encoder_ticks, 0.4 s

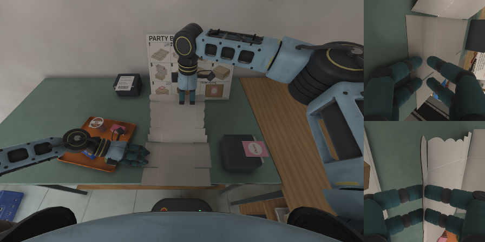R joints 101 14 -97 78 102 -88 -116, 498 -19 138, -1 0 -100, -100 1 1, 0, tips 19 -5 107, 19 6 107, -19 6 107, -19 -6 108. L joints 80 87 -115 130 -56 37 -82, 303 148 20, -1 -78 -62, -1 -62 78, 5, tips 19 11 131, 19 -11 131, -19 -11 131, -19 11 132. Torso joints 627. Base. Head 0 54. Camera 124 0 518, 58 0 -81, 0 -100 0
3197,2212,943,2941,3205,1044,724,0,19,-5,107,19,6,107,-19,6,107,-19,-6,108,2960,3036,744,3532,1415,2472,1118,5,19,11,131,19,-11,131,-19,-11,131,-19,11,132,627,0,0,2048,2048,2667

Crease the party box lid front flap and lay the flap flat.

3097,2138,895,2761,3134,1136,629,0,19,1,103,19,-1,101,-19,-3,100,-19,2,102,2955,3030,740,3525,1417,2468,1112,28,19,11,131,19,-32,135,-19,-33,135,-19,11,131,626,0,0,2048,2050,2666
